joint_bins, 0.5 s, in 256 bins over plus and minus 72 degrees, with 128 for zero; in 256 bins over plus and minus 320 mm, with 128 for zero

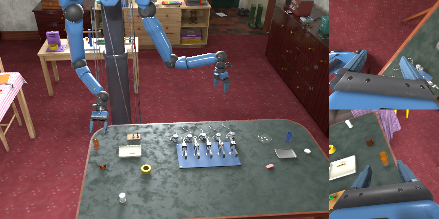R joints -30 -14 92 -49 -45 -112, 473 -127 83, 78 -17 -60, -21 -98 0, 72. L joints 72 19 88 1 -100 -140, 236 689 189, 5 12 -99, 93 36 9, 94. Torso joints 775. Base. Camera 1924 67 1257, -81 11 -58, 14 99 1

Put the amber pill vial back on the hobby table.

119 120 148 132 114 124 196 128 128 128 128 128 128 255 128 128 128 128
